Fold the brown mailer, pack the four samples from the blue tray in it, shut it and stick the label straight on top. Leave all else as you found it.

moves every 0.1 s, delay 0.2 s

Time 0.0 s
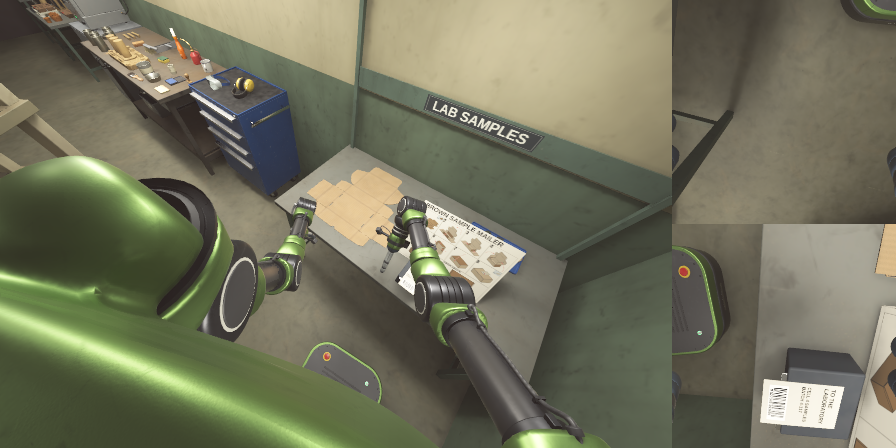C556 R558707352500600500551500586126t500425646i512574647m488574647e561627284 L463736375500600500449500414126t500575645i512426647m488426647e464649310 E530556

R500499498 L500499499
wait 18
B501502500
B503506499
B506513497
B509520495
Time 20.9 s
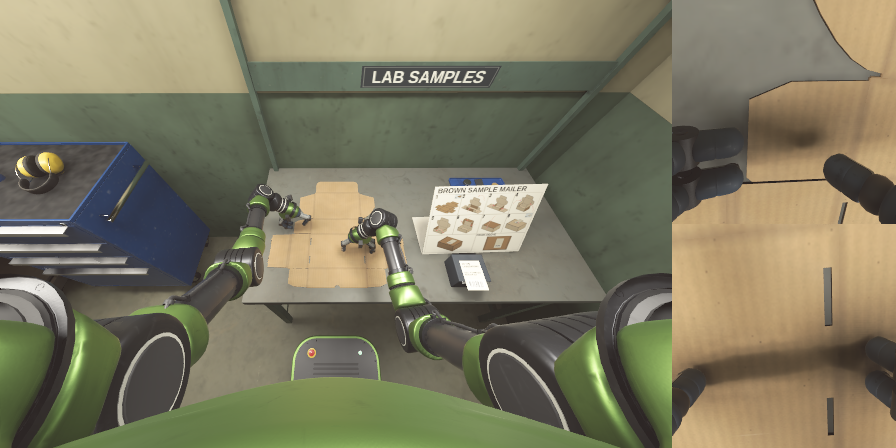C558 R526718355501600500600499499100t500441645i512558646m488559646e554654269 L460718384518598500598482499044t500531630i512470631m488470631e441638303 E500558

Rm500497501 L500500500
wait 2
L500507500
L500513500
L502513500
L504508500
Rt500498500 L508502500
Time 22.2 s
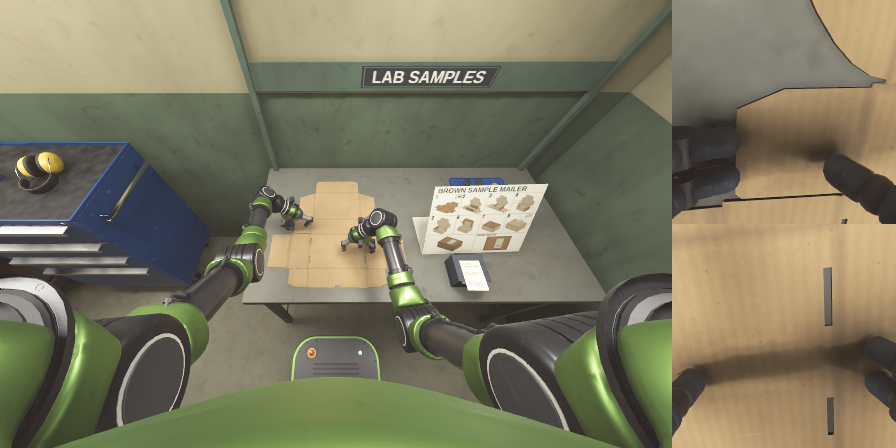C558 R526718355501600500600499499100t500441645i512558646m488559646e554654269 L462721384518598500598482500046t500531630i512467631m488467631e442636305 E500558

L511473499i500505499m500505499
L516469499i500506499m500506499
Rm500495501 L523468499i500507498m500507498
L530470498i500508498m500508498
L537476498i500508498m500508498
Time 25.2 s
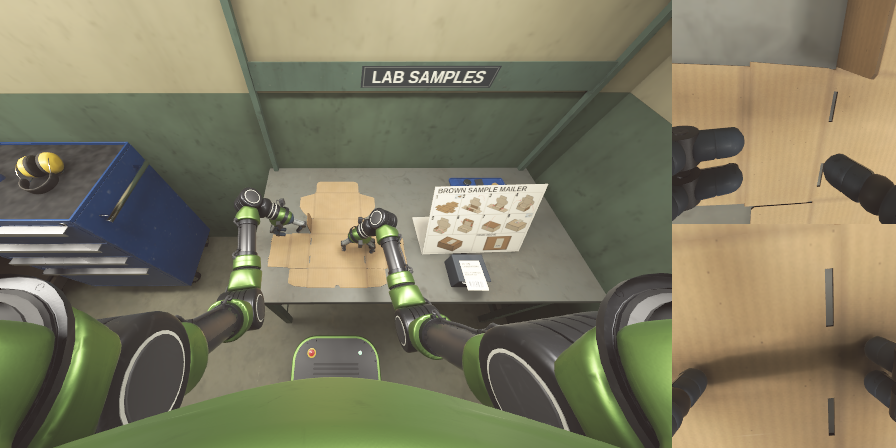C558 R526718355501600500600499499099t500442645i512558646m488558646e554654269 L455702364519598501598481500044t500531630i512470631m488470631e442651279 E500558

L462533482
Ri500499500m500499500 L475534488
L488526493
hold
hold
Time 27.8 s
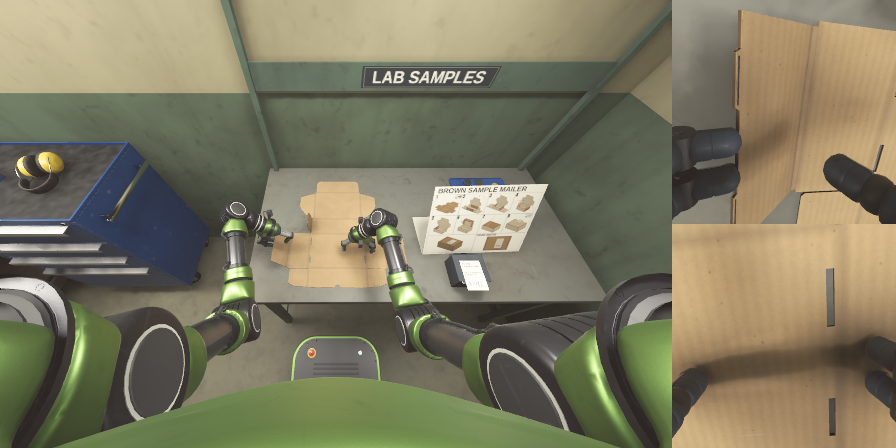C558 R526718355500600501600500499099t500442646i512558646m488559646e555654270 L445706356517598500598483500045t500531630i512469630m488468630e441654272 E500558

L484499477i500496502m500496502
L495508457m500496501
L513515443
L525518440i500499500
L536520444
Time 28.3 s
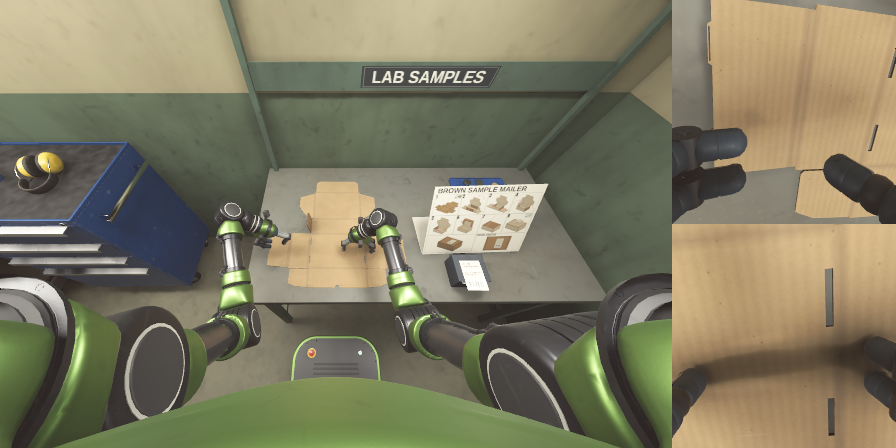C558 R526718355500600500600500499099t500442646i512558646m488558646e555654269 L444702350518598500598482500042t500531630i512471631m488471631e441655267 E500558

L541524451
L535530465
L524534479
L512527491
hold
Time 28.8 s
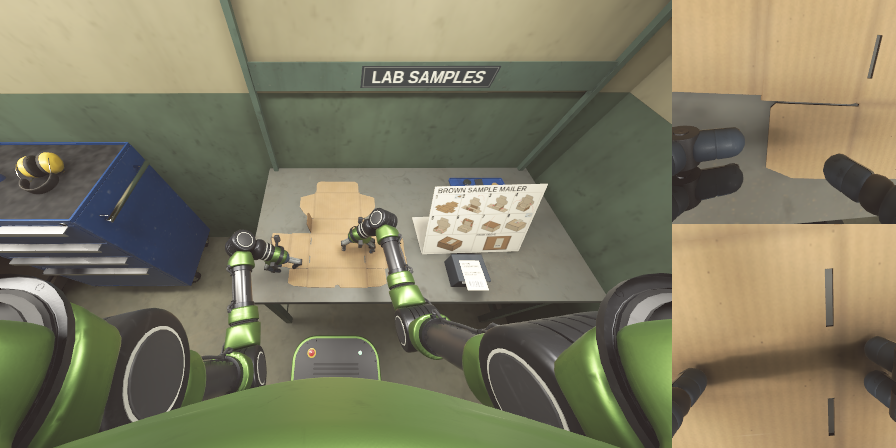C558 R526718355500600501600500499099t500442646i512558646m488558646e554654270 L457711329518598500598482499043t500531630i512470631m488470630e447658245 E500558

hold
hold
hold
hold
hold
L501500500
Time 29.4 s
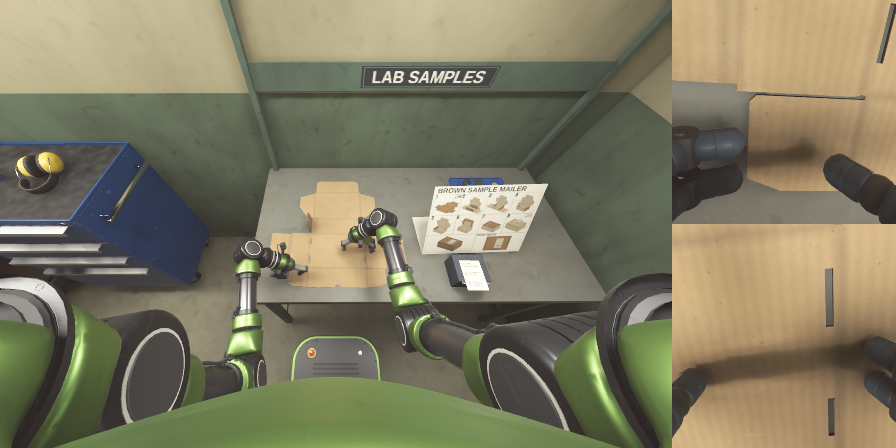C558 R526718355500600501600500499099t500442646i512558646m488558646e554654270 L460718326518598500598482500043t500531630i512470631m488470630e448657242 E500558

L501501500
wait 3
L485488510
L470477520
L459475533
L458483541
L460494548
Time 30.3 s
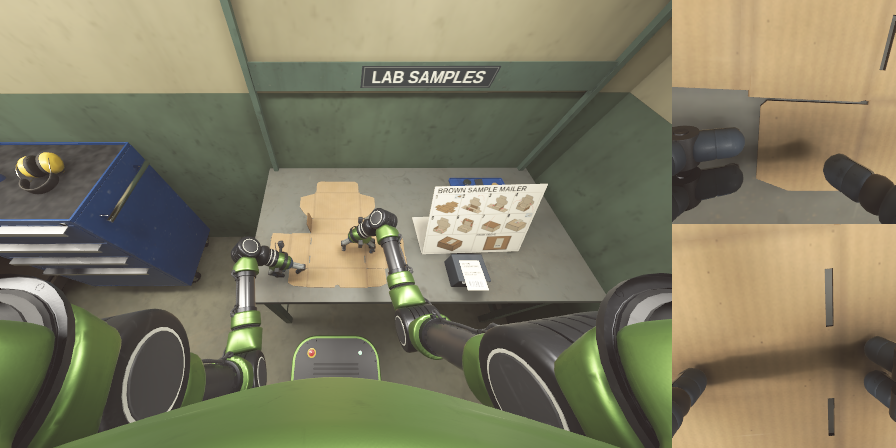C558 R525718355500600501600500499099t500442646i512557646m488558646e554654270 L456715329518598500598482499043t500531630i512470631m488470630e447658245 E500558

L462502553
L467506550
L473507543
L483507529
L491506516
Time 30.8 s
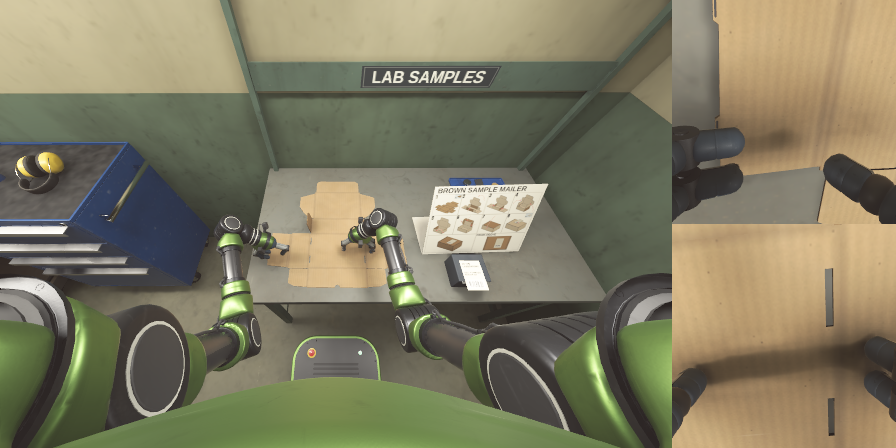C558 R526718355500600501600500499099t500442646i512558646m488558646e554654269 L440712347519598500598481500043t500531630i512470631m488470630e440655266 E500558

L497505506
L500505502
L501505501
L501505501
L501505501
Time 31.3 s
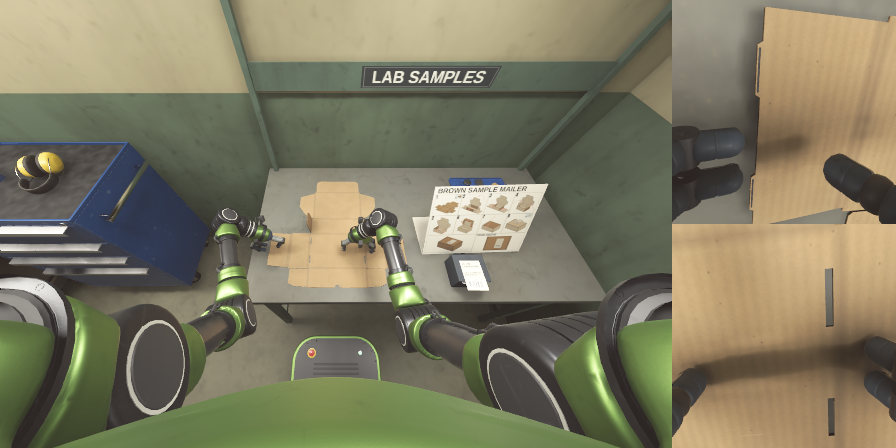C558 R526718355500600501600500499099t500442646i512558646m488558646e554654269 L436715355518598500598482500043t500531630i512470631m488470630e437652274 E500558

L501505501
L501505501
L500505502
hold
L500502501
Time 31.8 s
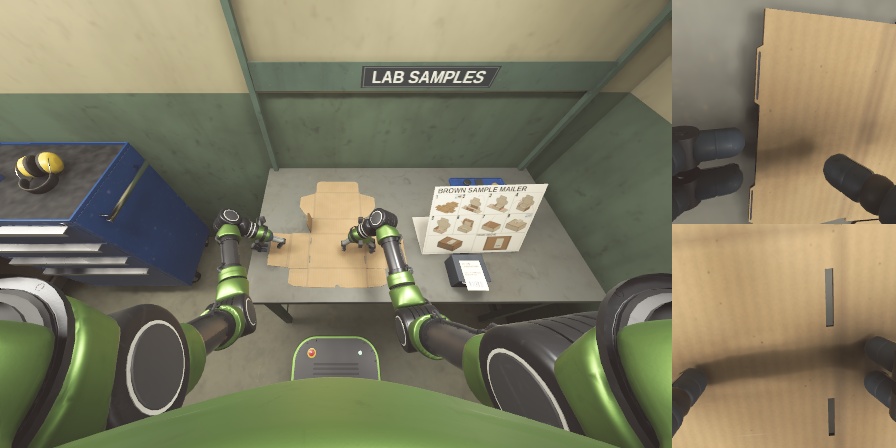C558 R526718355500600501600500499099t500442646i512558646m488558646e554654269 L436717355518598500598482500043t500531630i512470631m488470630e437652275 E500558

hold
hold
hold
L502507500
L504513500
L505513501
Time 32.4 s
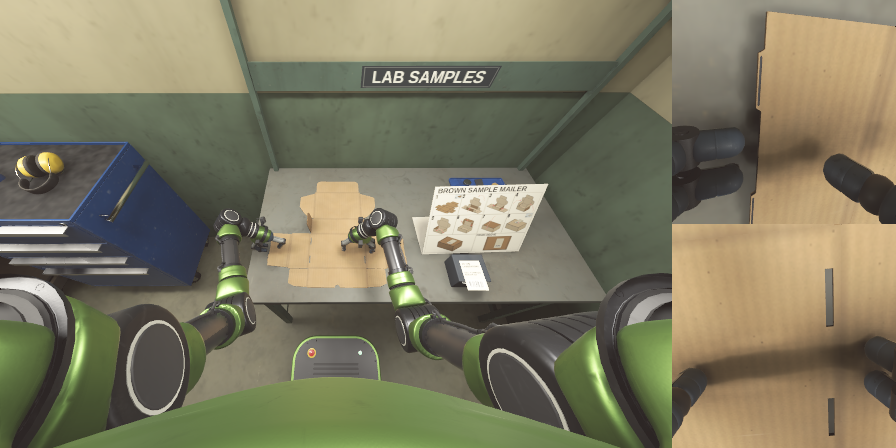C558 R526718355500600501600500499099t500442646i512558646m488558646e554654269 L436718355518598500598482500043t500531630i512470631m488470630e437652275 E500558

L506508500
L507503500
L508501499
L509500500
L509499500
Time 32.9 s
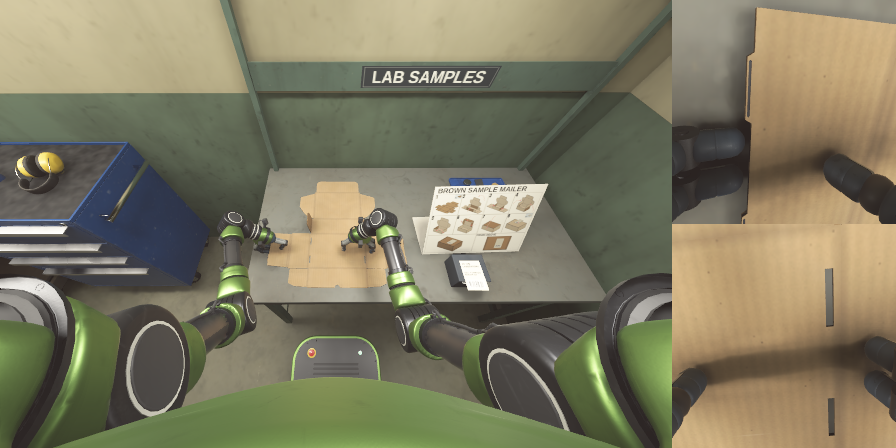C558 R526718355500600501600500499099t500442646i512558646m488558646e554654269 L437722356518598500598482499043t500531630i512470631m488470630e437652276 E500558

L507497500
L504494500
L503486500
L504479500
L507473500
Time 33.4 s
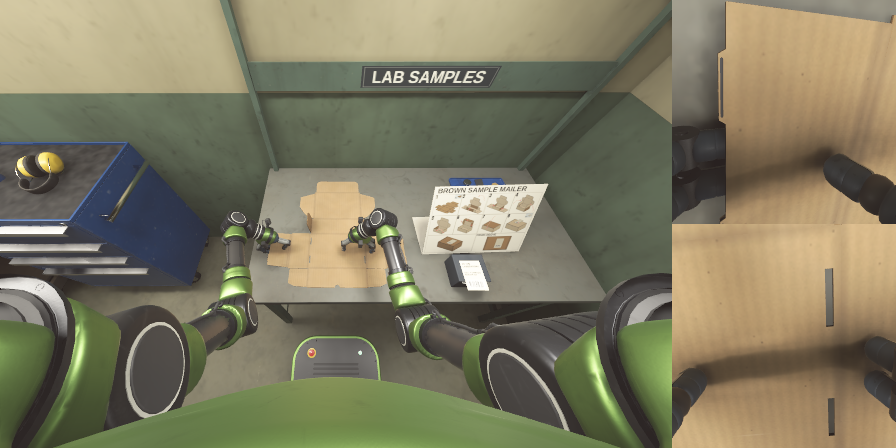C558 R526718355500600501600500499099t500442646i512558646m488558646e554654269 L440721356518598500598482500044t500531630i512470631m488470630e438652275 E500558

L512469499
L518468499
L523468500t500504502i500496502m500496503
L522471500t500512513i500486514m500485515
L517476500t500512515i500484518m500483518
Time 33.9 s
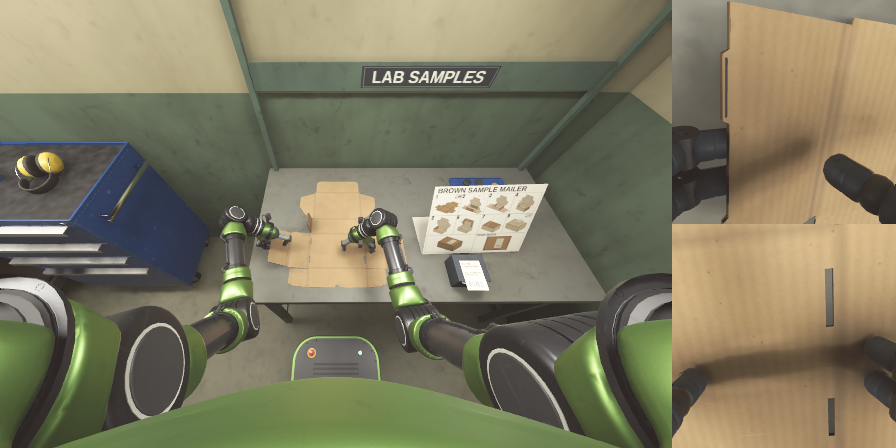C558 R526718355500600501600500499099t500442646i512558646m488558646e554654269 L443711356518598500598482500044t500531630i512470631m488470630e439653273 E500558

L499483500i500487515m500487515
L481490500500501499500t500504506i500495508m500498505
L471497500500501496500t500502502i500500504m500504500
L470505500500500493500i500504500m500505498
L476511500500500492500i500505497m500503498
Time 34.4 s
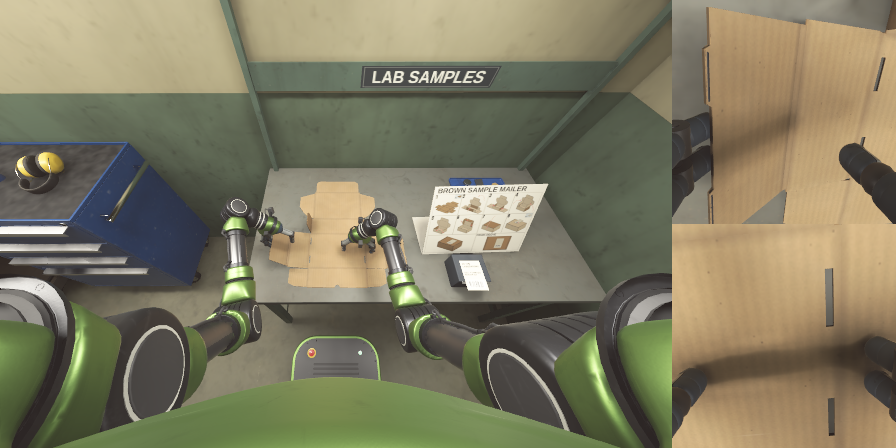C558 R525718355500600501600500499099t500442646i512558646m488558646e554654269 L447702356518598500598482499076t500544645i512451649m488451649e440653272 E500558

L483516500500500492500i500504496
L490520500
L496523500
L500525500
L501525499
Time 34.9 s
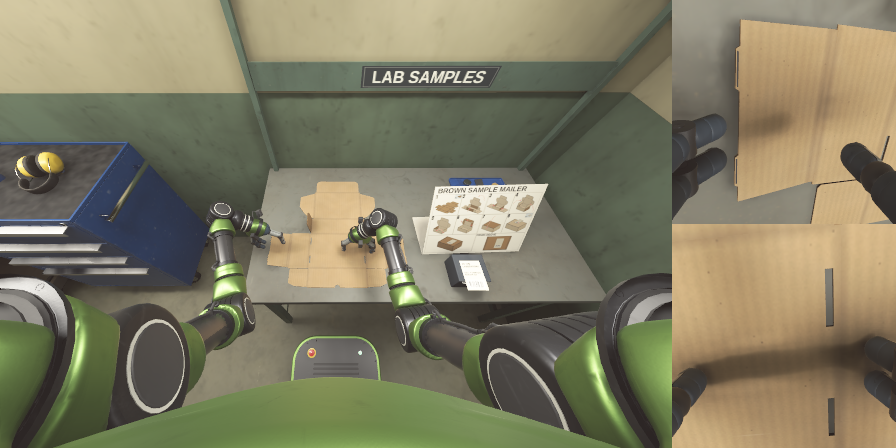C558 R526718355500600501600500499099t500442646i512558646m488558646e555654269 L438706356528596500596472499071t500545645i512456647m488456647e436652275 E500558

L502518500
hold
L501503500
hold
hold
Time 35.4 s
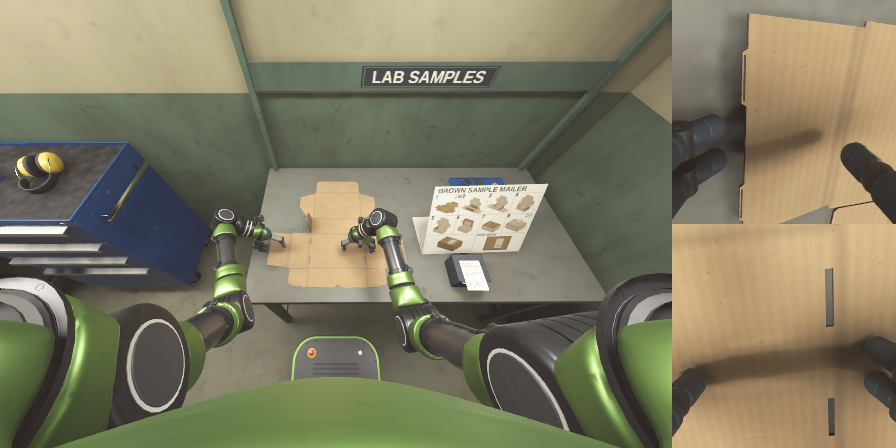C558 R526718355500600501600500499099t500442646i512558646m488558646e554654269 L437714356528596500596472499072t500545645i512456647m488456647e435652277 E500558

L502481498500500507500t500492489i500508489m500508488
L504465494500500513500t500488484i500512485m500512484
L510462484500500513500t500489486i500511486m500511486
L517473471500500509500t500498499i500500499m500499500
L523490459499500502500t500492497i500505498m500505498
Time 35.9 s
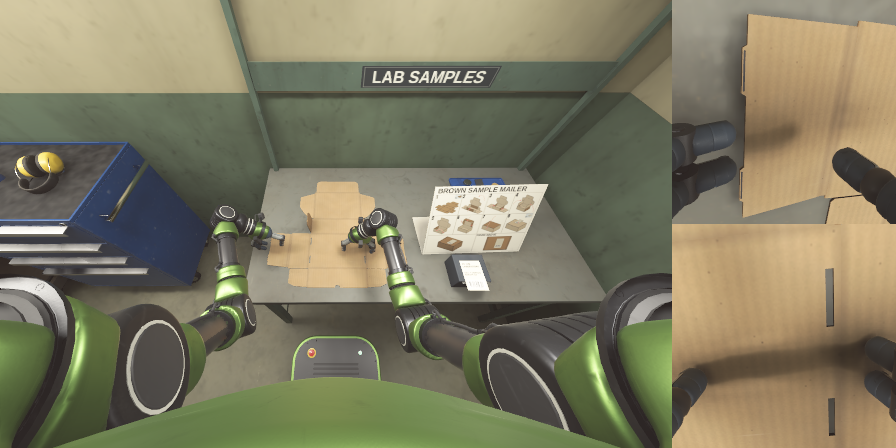C558 R526718355500600501600500499099t500442646i512558646m488558646e555654269 L438708355520598500598480499052t500535635i512466636m488467635e437652274 E500558

L527502453499500499500t500499499i500500499m500500499
L532511452499500497500t500491494i500508496m500508495
L536516454t500485491i500513493m500513494
L539519457t500502499i500500498m500500499
L538521462
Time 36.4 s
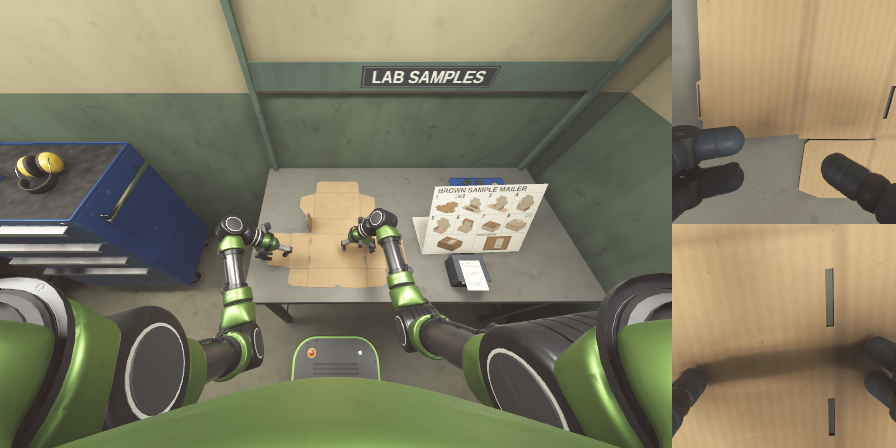C558 R526718355500600501600500499099t500442646i512558646m488558646e554654269 L447706339517599500599483499039t500528629i512471632m488472631e444657258 E500558

L530526473i500493502
L519530485
L509524494
Lm500499500
L501505500
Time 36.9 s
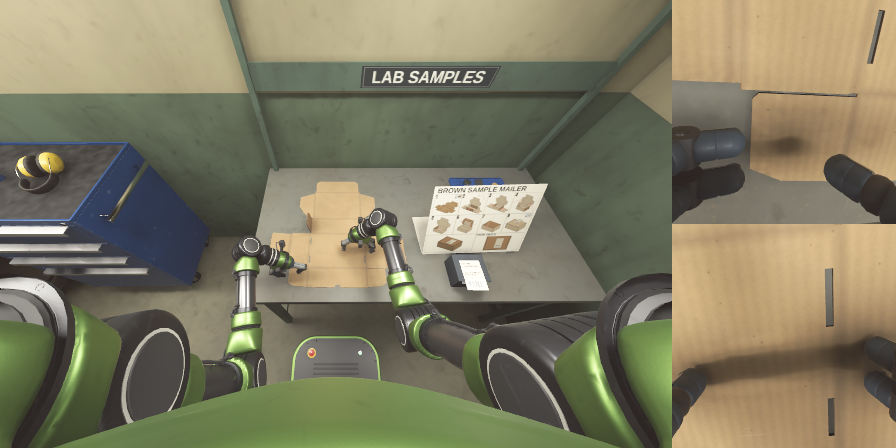C558 R525718355500600501600500499099t500442646i512558646m488558646e554654270 L459716327518598500598482499043t500531629i512471631m488471631e448658243 E500558

hold
hold
hold
L499507500
L499513499
L500513499
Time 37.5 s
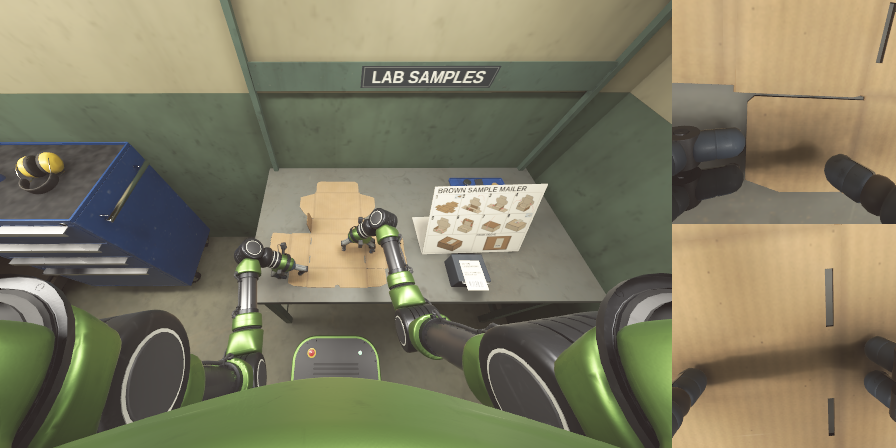C558 R526718355500600501600500499099t500442646i512558646m488558646e554654270 L460718326518598500598482499044t500531629i512470631m488470631e448657242 E500558

L503508499
L508503500
L511500500
L510497500
L507494500
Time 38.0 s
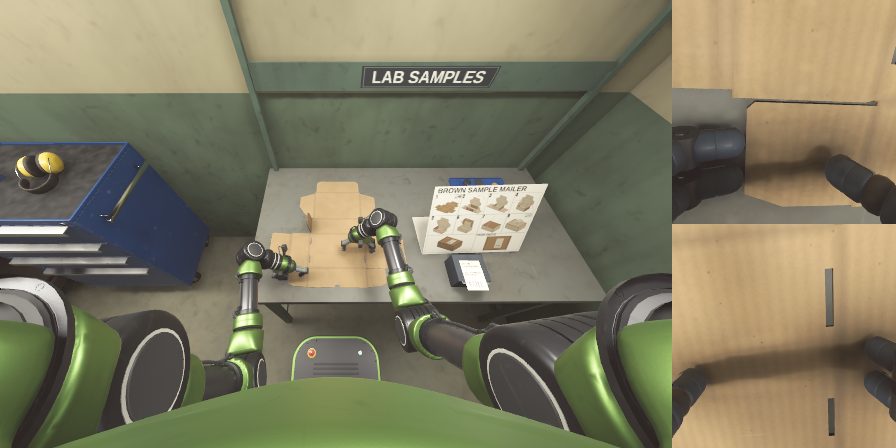C558 R526718355500600501600500499099t500442646i512558646m488558646e554654270 L460722326518598500598482499044t500531629i512470631m488470630e448657243 E500558

L506488500
L507480500i500505499m500505499
L511473500m500506499
L516469500i500507498m500507498
L523468500i500508498m500508498
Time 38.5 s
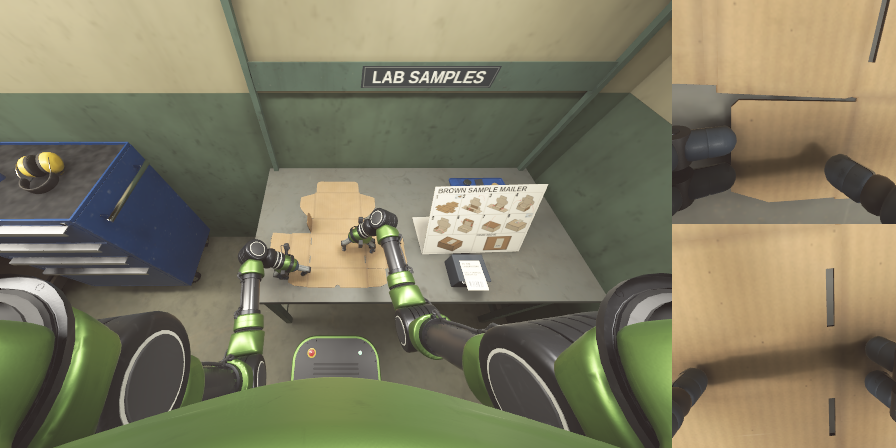C558 R526718355500600501600500499099t500442646i512558646m488559646e555654270 L463719326518598500598482499049t500531629i512466632m488466631e448657242 E500558

L528469500i500503499m500503499
L534474499i500499500m500499500
L538481499m500498501
L541490499i500498501
L541499499
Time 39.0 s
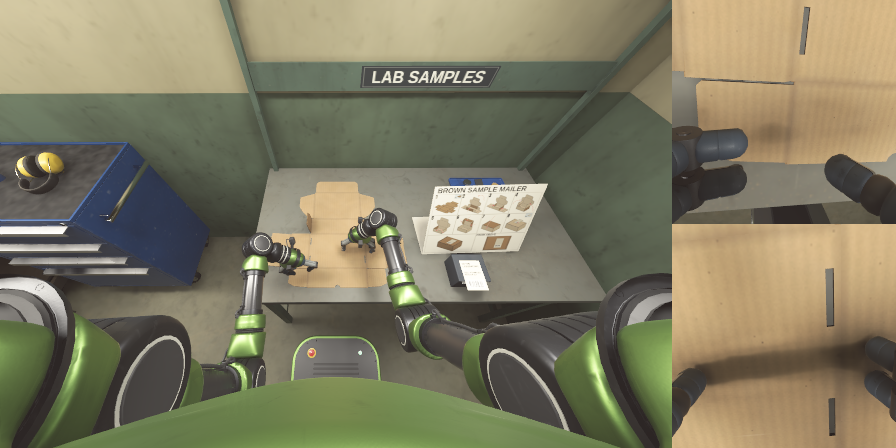C558 R525718355500600501600500500100t500442646i512558646m488558646e554654270 L471706326518598500598482499042t500531629i512472630m488472630e447657241 E500558

L539511500
L535523500
L530533500
L526537500
L520533500
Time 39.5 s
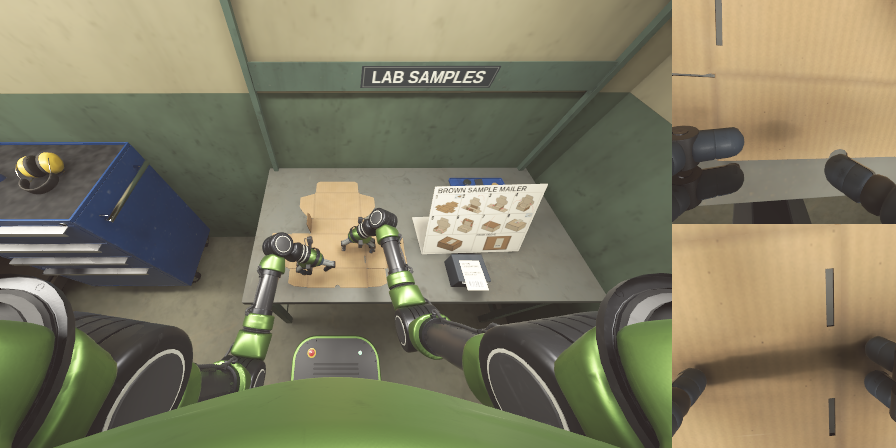C558 R526718355500600501600500500100t500442646i512558646m488558646e554654270 L487707326517598499598483499044t500531629i512470631m488471631e446657241 E500558

L514523500
L509498500
L506474500
L502455501
L498449503
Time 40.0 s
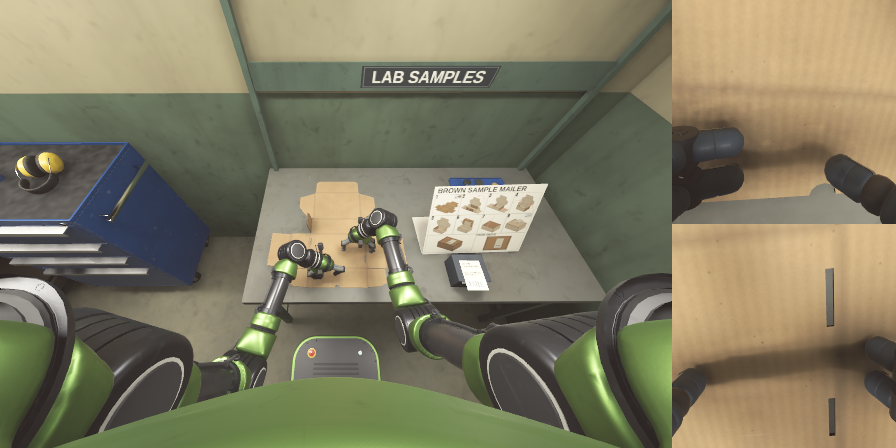C558 R526718355500600501600500500100t500442646i512558646m488558646e554654270 L495718326518598499598482499044t500531629i512470631m488471631e446658243 E500558

L492448507
L487451510
L489465508
hold
L498493501
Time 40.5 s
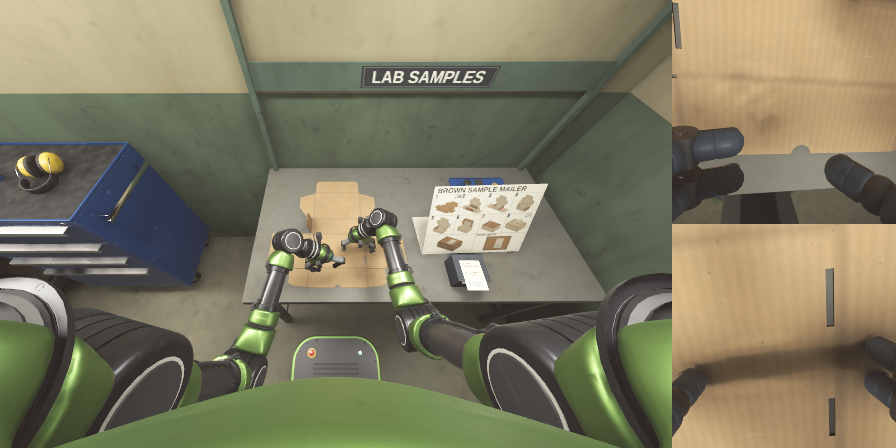C558 R526718355500600501600500500100t500442646i512558646m488558646e554654270 L494699328518598500598482499044t500531629i512470631m488471631e447658245 E500558

hold
hold
L500500500
L497507500
L490519499
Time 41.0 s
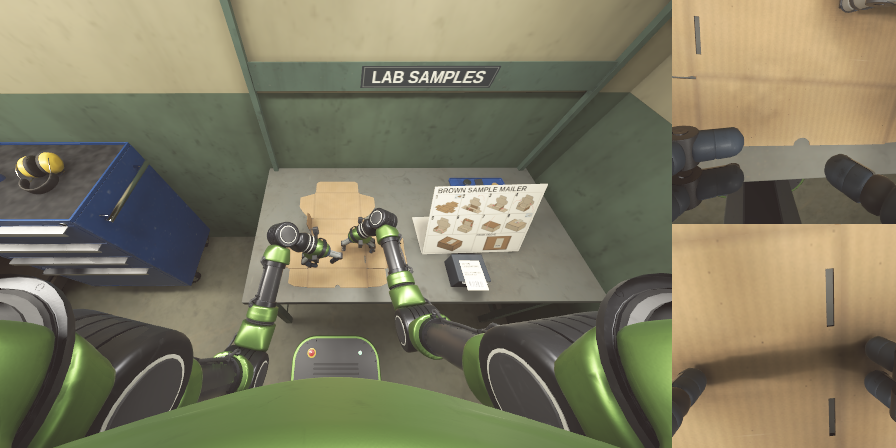C558 R526718355500600501600500500100t500442646i512558646m488558646e554654270 L492694329518598500598482499044t500531629i512470631m488471631e447658246 E500558

L477524497
L460519496
L447509495
L440503494
L441503493
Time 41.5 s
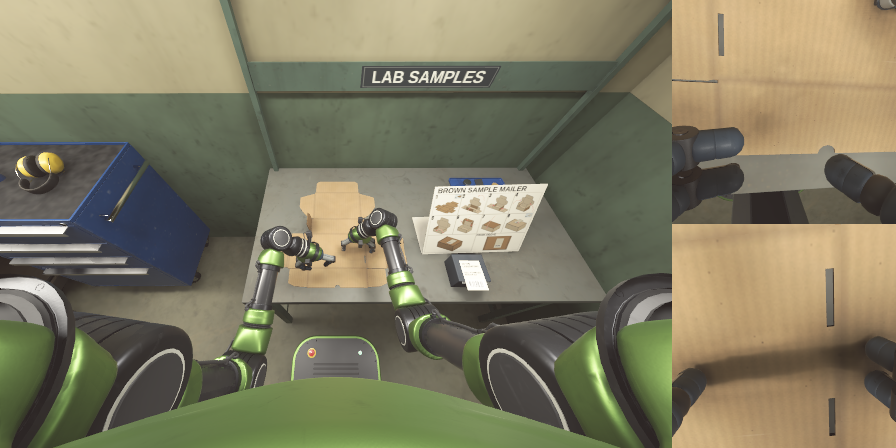C558 R525718355500600501600500500100t500442646i512558646m488558646e554654270 L484700328518598500598482499044t500531629i512470631m488471631e447658244 E500558

L446506494
L458516496
L474529497500500501500
L487540499
L495545499
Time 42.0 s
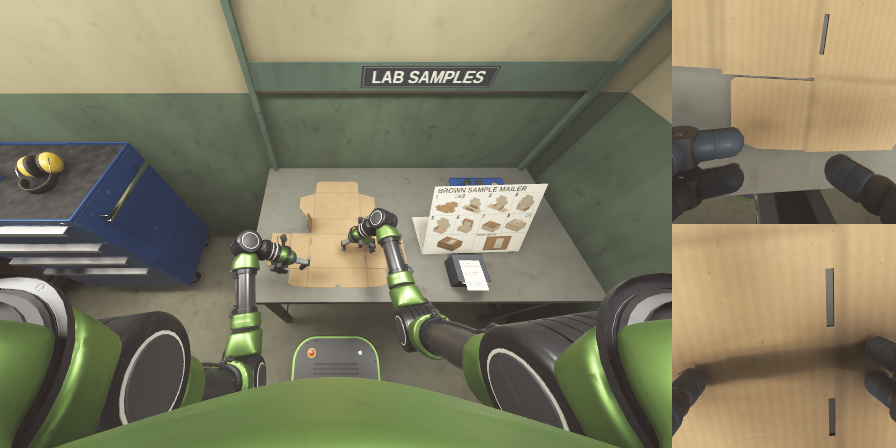C558 R526718355500600501600500500100t500442646i512558646m488558646e554654270 L462703326519598500598481499044t500531629i512470631m488471631e448657241 E500558

L497539500
L499525500
hold
hold
hold
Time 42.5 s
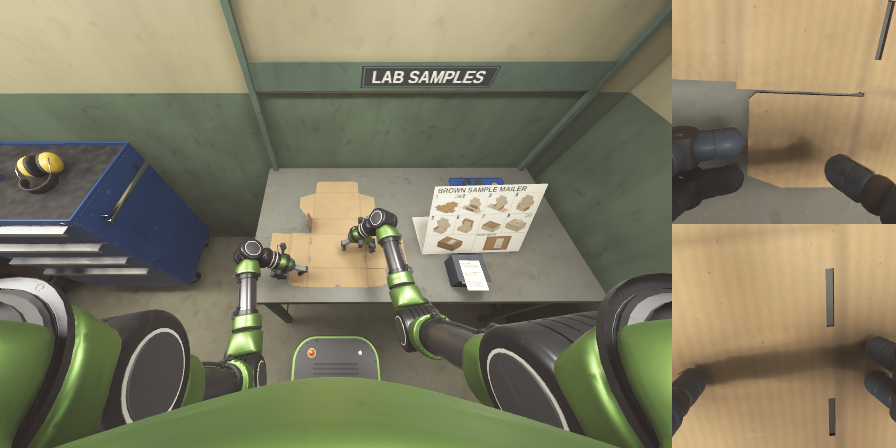C558 R526718355500600501600500500100t500442646i512558646m488558646e554654270 L460718326518598500598482499044t500531629i512470631m488471631e448657242 E500558

hold
L500507500
L500513500
L501513500
L504508501
L508502501
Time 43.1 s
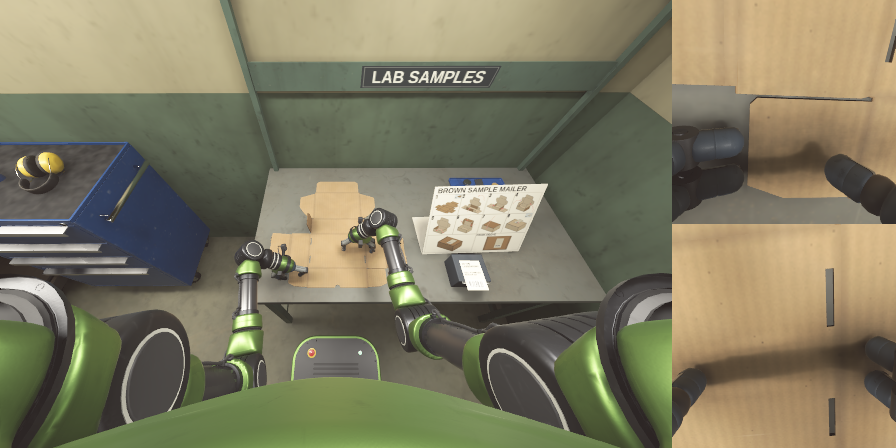C558 R526718355500600501600500500100t500442646i512558646m488558646e554654270 L460720326518598500598482499044t500531629i512470631m488471631e448657242 E500558

L511500500
L510498499
L508495499
L507488499i500503499
L507480500i500505499m500505499
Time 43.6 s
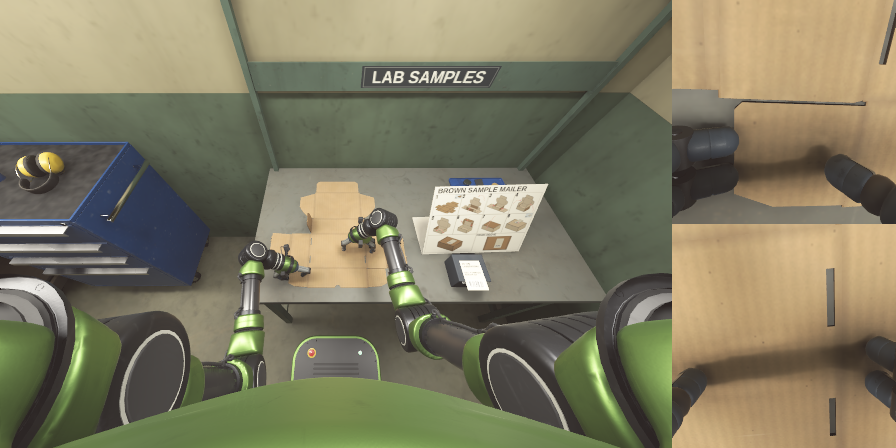C558 R526718355500600501600500500100t500442646i512558646m488559646e555654270 L462721326518598500598482499048t500531629i512467631m488467631e448657242 E500558

L511473500i500506498m500506498
L515469500i500508498m500507498
L523468500i500509498m500508498
L528469500i500502500m500502500
L534474499i500499500m500499500
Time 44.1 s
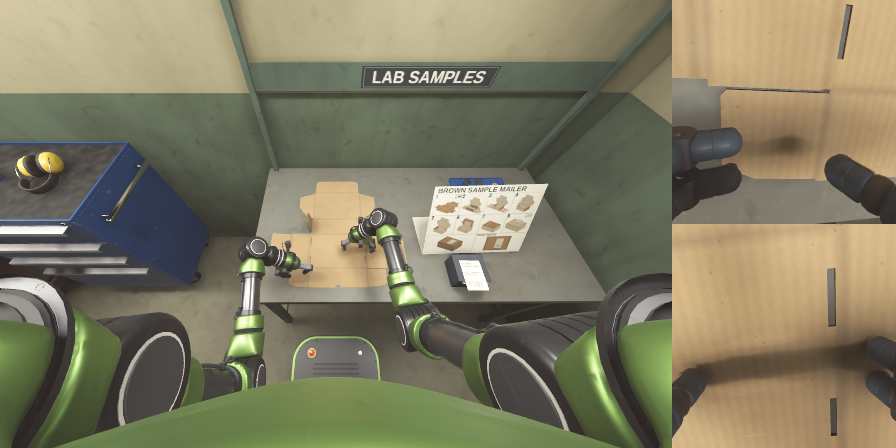C558 R526718355500600501600500500100t500442646i512559646m488559646e554654270 L466712326518598500598482499044t500531629i512471630m488470630e448657241 E500558

L538481500m500498501
L540490500i500498500
L541499500
L538511499
L535522499
